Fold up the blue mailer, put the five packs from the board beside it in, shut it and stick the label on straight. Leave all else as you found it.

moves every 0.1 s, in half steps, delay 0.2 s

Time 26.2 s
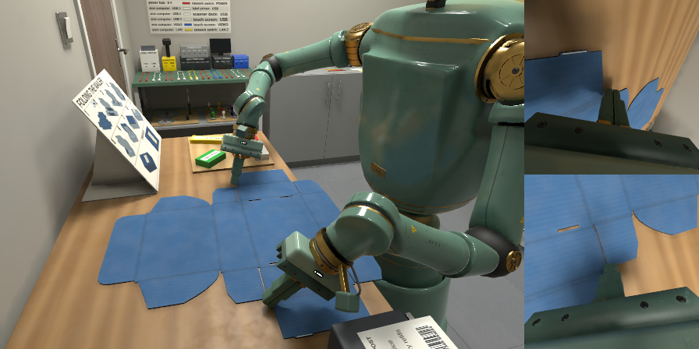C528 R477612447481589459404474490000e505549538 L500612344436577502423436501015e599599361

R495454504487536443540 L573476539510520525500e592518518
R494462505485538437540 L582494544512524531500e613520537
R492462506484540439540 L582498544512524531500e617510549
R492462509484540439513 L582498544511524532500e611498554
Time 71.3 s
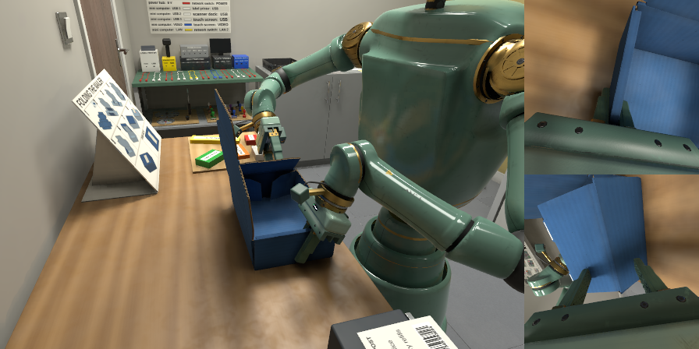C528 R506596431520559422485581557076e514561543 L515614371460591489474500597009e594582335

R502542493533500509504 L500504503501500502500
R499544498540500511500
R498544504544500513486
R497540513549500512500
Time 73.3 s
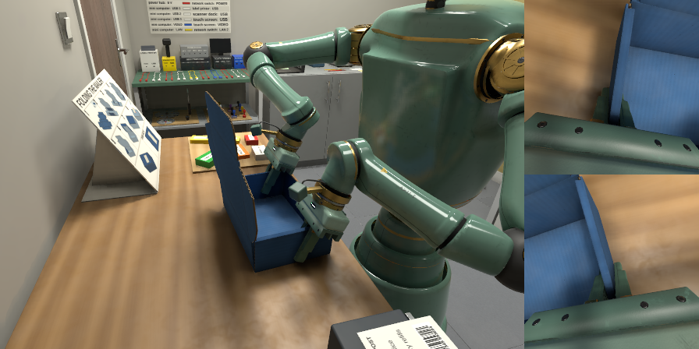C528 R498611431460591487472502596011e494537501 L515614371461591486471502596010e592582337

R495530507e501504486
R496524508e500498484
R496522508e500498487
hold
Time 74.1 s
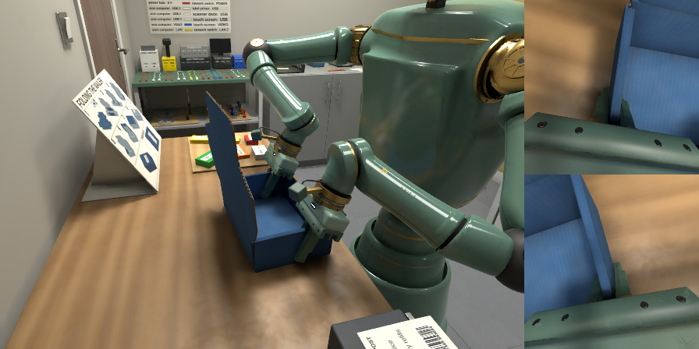C528 R498614431459590487473502596011e493535498 L515614371461591487471502596010e592582337

R517490502503494500500 L504486499503496503500
R533482502502508499500 L507478497500508503500
R541484500502512499500 L511480494501514502500
R540490498502512499500 L508488494501514502500
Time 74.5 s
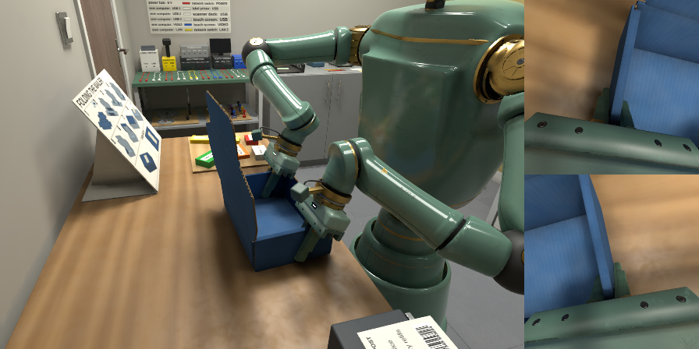C528 R499613431459590486468500595009e493533498 L515613371461591486467500594009e592583337

R530496499502510499500e503494472 L505494496501510502500
R521500501500506500500e502490477 L504496499501506502500
Re501492489
hold
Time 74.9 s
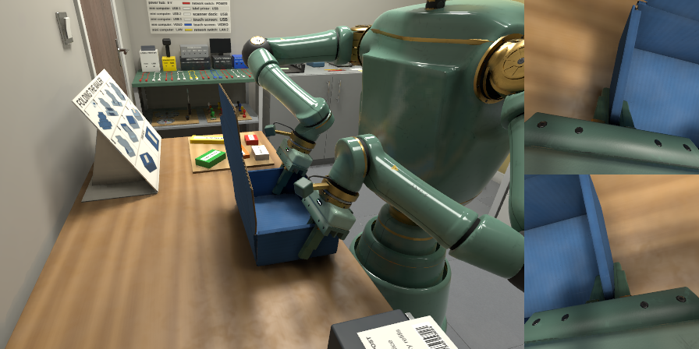C528 R506610431458590490477500597009e494532492 L516610370459591490476500597009e595580333

L500500500500500500500
hold
R503500500502500499500
hold
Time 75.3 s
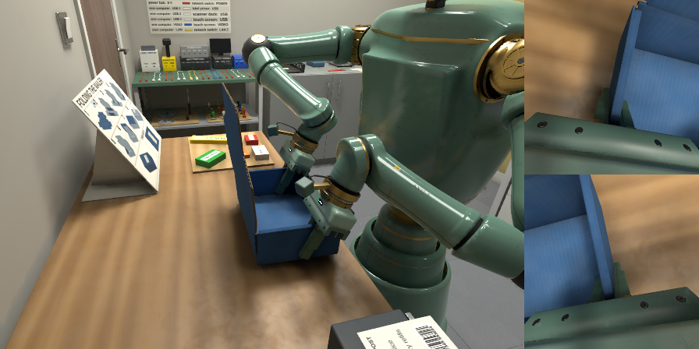C528 R508611431458590490478500598009e494531491 L517610370459591490477500597009e595580333

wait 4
L503498500
hold
hold
hold
B500496501
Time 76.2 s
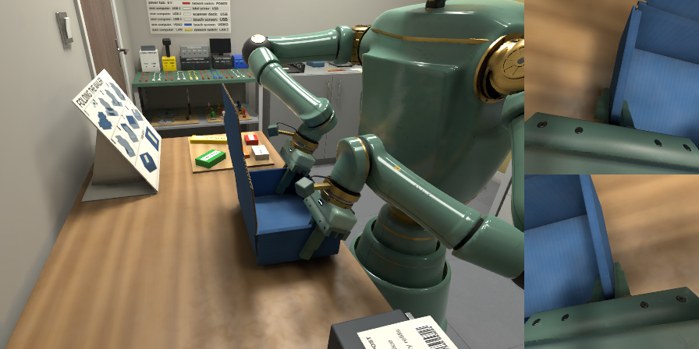C528 R508611431458590490478500598009e494531491 L517610370459591490477500597009e595580333

B498486502
B496473504
B495462506
R499500506 L501494504 B495456506
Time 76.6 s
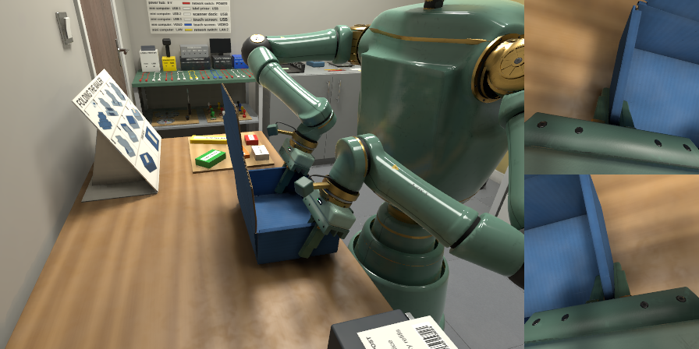C528 R507611433458590491478500597009e493531493 L517611372460591491477500597009e595580335

B495457506
L500498500 B496464506
B497475504
hold
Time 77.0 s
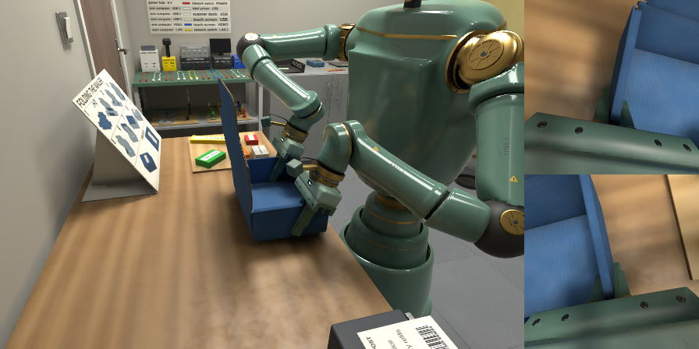C528 R503611450458590489476501597009e489531508 L514610389460591489475501597009e593580352

hold
hold
hold
hold
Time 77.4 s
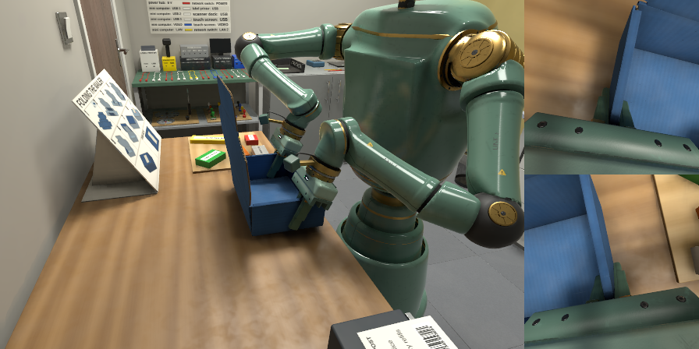C528 R502611453458590489475500597009e487531513 L513610392460591489475500597009e592580358

hold
hold
R498510504 L497510505
R498518510502500499521 L494520508501502502521
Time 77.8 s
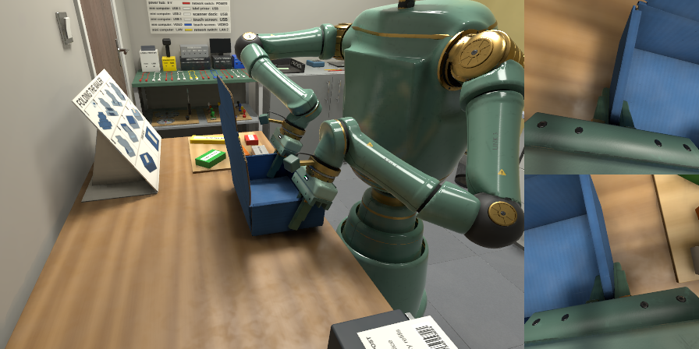C528 R502611453458590489475500597009e487531513 L513610392460591489475500597009e592580358

R499514508 L495516507
hold
hold
hold
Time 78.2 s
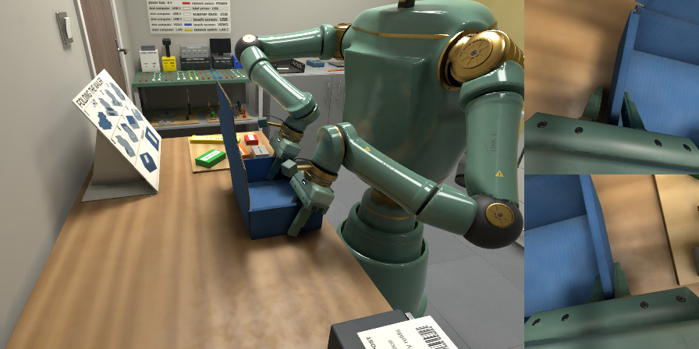C528 R502613454459591490475500597009e487533514 L512613393459591490475500597030e593581359

hold
R502492499 L501492502
R506452501 L514456504
R507410505 L525416505
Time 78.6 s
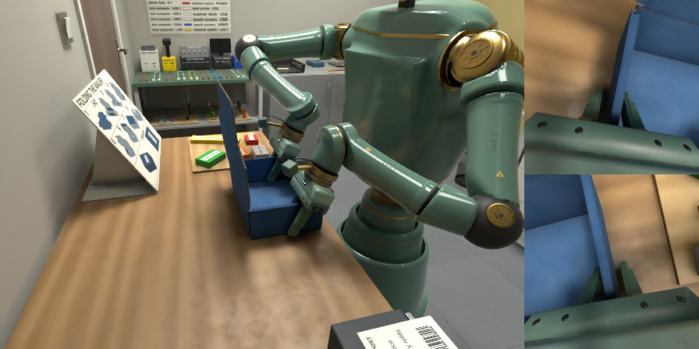C528 R502613454459591490475500597030e487533514 L512613393459591490475500597030e593581359

R499398521 L531398500
R490410542500502500539 L526398491500504500514
R473444571 L515408475500528497500
R459478595 L506422457502552496500e527452460
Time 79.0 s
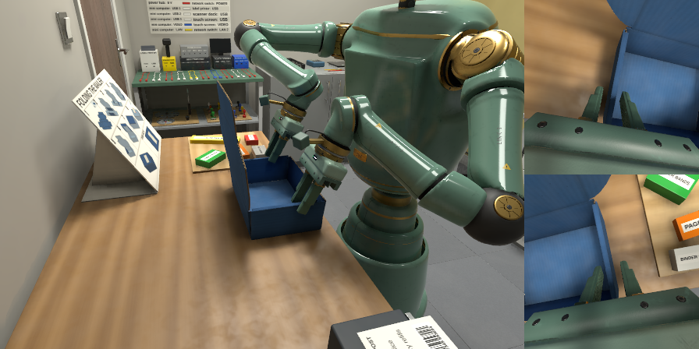C528 R502596457459591489475500597032e486523517 L517596394458590490476499597030e590575355

R452496606502500499500 L500432449503568497500e536466471
R451500604502502496500 L496436447503576497500e524470478
R449504598503508487500 L486436447503578497500e497470484
R445506594502514480500 L472438450503576497500e467468491
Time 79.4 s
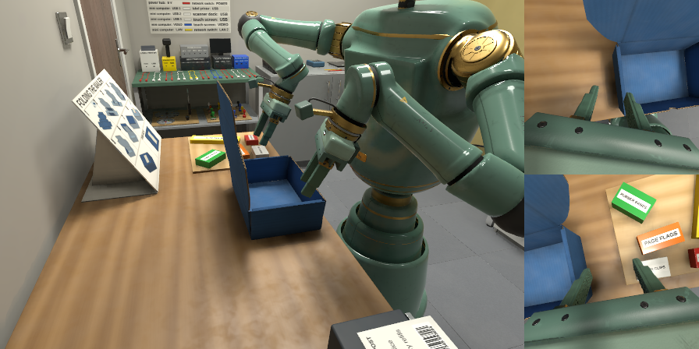C528 R493591476460591490476500597069e487518541 L518580385460591508515498599044e594565347

R440510590502516477500 L457444457503576497500e439466498
R434512587504516476500 L445450465503576497500e418460507
R430516582504514476500 L436456472503576497500e406448515
R429518581504516476500 L430460477503576497500e403426517
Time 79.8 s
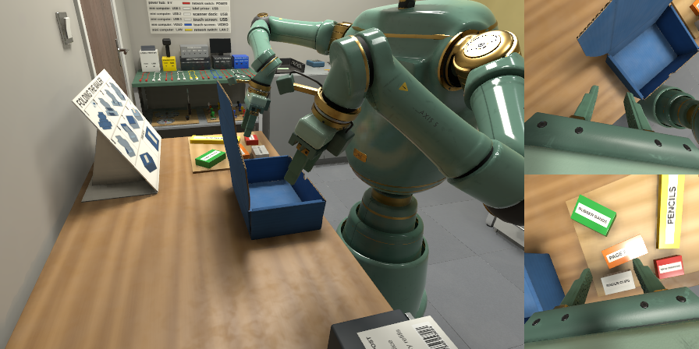C528 R481593496472596494485502599069e497519567 L511568375473591531565494576044e588558345

R428522579504516476500 L424464482502566499500e404412524
R427522578504516476500 L424466482500554500500e410410535
R430528575504514479500 L451478491500530500500e443442528
R435532569502510483500 L483492495e480478511
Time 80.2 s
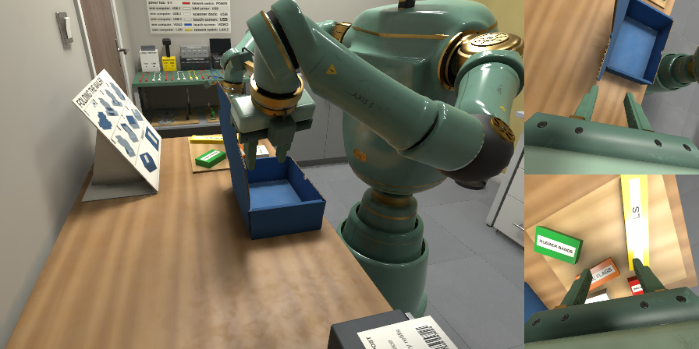C528 R466597513490599499496501600069e503521576 L496559370494590543594491533044e567544349

R460520543501506492500
R487506516
hold
L501500502498500501500
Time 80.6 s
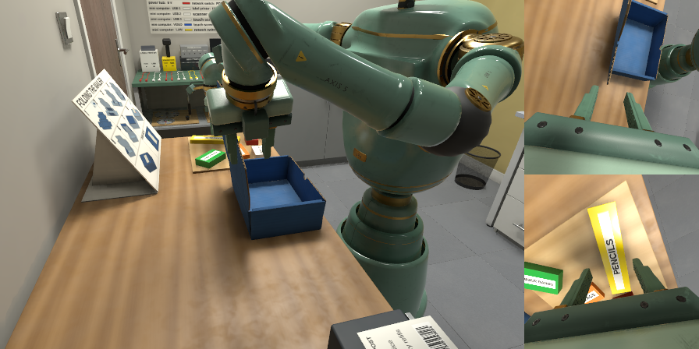C528 R455603525500600500503500600069e502523574 L492557369498590543597491524044e560536352

hold
hold
R497524503
R495548504
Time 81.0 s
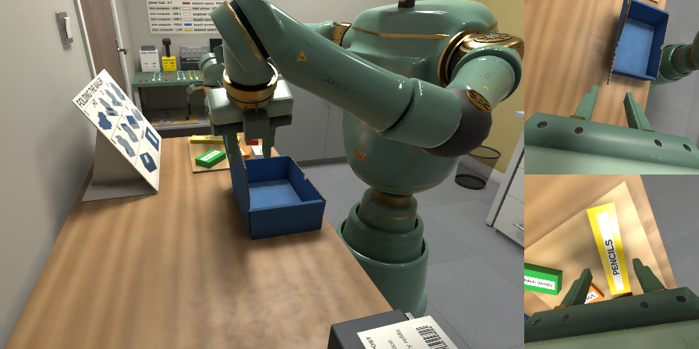C528 R455603525500600500503500600069e502523574 L492558370497590543597492524044e560536352

R495550504500502500500
R498534501
R503518500500500500500
R503508500500500500464
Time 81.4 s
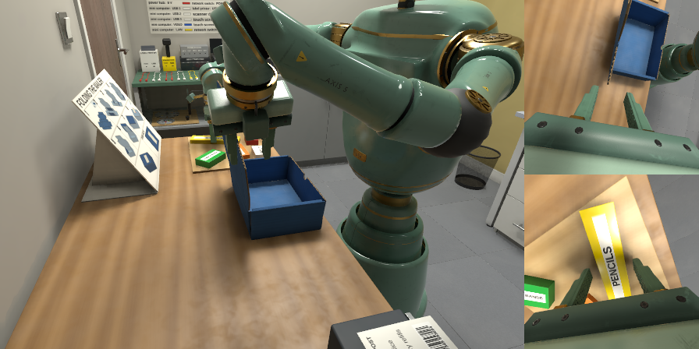C528 R454611526500600500504500600069e501526573 L492558370497590543597491524044e560536352

R500502500
hold
hold
R502492499
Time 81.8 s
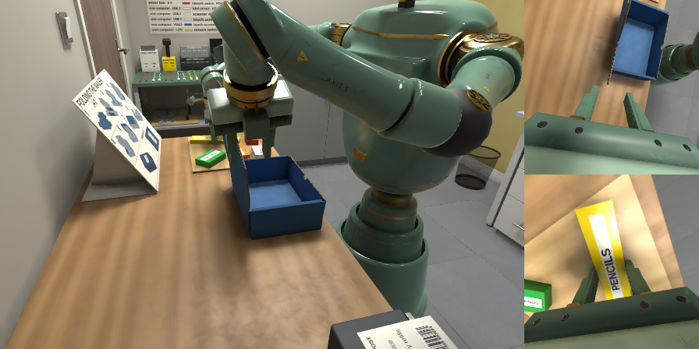C528 R454613526500600500504500600044e500527572 L492558370497590543597492524044e560536352

R505456496500504500500
R513420487500510500500
R537422463500530500500e506466508
R557448440500550500500
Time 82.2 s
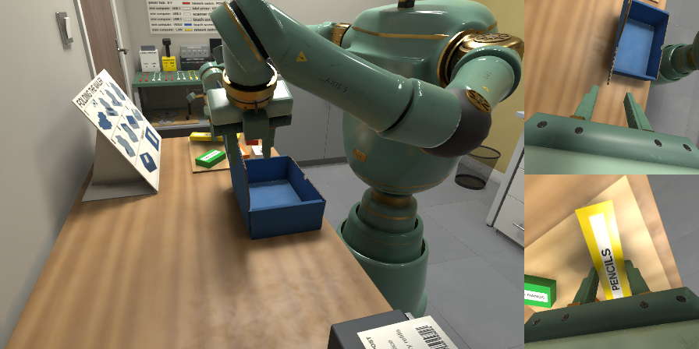C528 R455607525500600500506500600044e501526573 L492558370497590543597491524044e560536352

R569466426500560500500
R572472421500564500500
R572478418499564498500
R570480418499562498500
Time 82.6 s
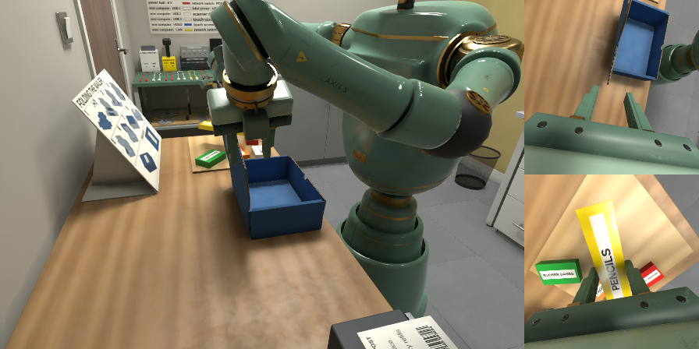C528 R466597512499600500541500591044e501521573 L492558369497590543597491524044e560536352

R566482413499562498500
R562484408500562500500
R555488403500564500500e463500422
R549490401499560498500e465504413
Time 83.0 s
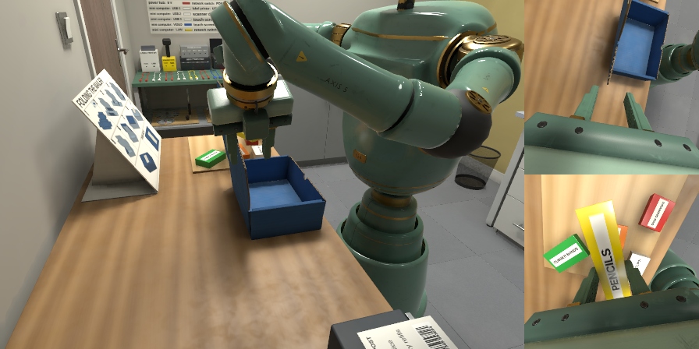C528 R480593494499600500577500564044e496521565 L492558370497590543597491524044e560536352

R540494400499548498500e470508409
R535498397497534500500e475512402
R531500395498518501500 L500498500
R528500395
